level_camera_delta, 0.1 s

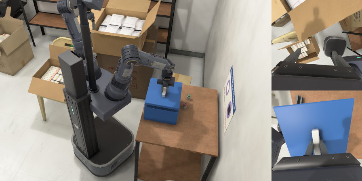R 221 1242 1215, 0 100 1, 98 0 -21, 20. L -359 1145 1860, 0 100 0, 71 0 -71, 110. Base. Camera 1436, 2 72 70, 100 -2 0

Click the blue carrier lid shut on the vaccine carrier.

R500505500500500500490 L500500500500500500500 B500500500
